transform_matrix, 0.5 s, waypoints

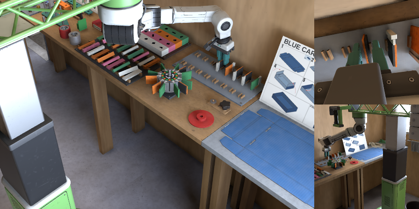R 937 9 42, 18 -1 -98, -4 -100 0, 24. Base. Camera -415 -911 1161, 53 54 -65, 70 -71 -1
matrix: 0.984 -0.039 0.175 0.937 -0.038 -0.999 -0.009 0.009 0.176 0.002 -0.984 0.042; gripper: 0.024
base: 0.000 0.000 0.000

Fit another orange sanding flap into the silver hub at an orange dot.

matrix: 0.984 -0.038 0.175 0.937 -0.038 -0.999 -0.002 0.009 0.175 -0.004 -0.985 0.037; gripper: 0.000
